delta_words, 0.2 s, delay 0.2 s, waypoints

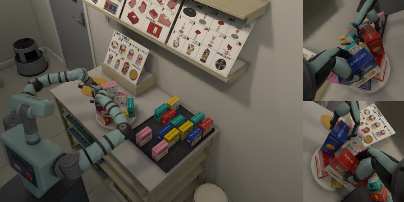R -272 1216 1214, 0 100 1, 21 -1 98, 46, tips 13 9 105, 18 67 105, 3 68 105. L -356 1214 1307, 2 98 -19, -99 0 -10, 46, tips 12 -10 105, 18 -69 105, 3 -69 105. Base. Camera 1417, 1 69 72, 100 -1 0

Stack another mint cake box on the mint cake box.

R left 1 up 3 tipaway 0 open 15t500494500i500509500m500508500 L right 1 up 4 open 15t500509500i500492500m500492500 B500501500
